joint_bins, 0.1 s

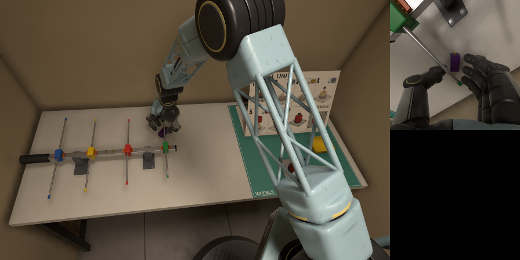R joints 27 50 -2 100 10 24 -35, 684 -326 61, 11 0 -99, 99 -4 11, 33, tips 0 -29 176, 30 27 178, 0 27 178, -30 27 178. Torso joints 632. Base. Camera 314 187 929, 23 -53 -81, -87 -49 8

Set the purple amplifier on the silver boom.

128 132 128 126 128 126 128 56 128 128 128 128 128 128 128 128 128 128 128 128 128 128 128 128
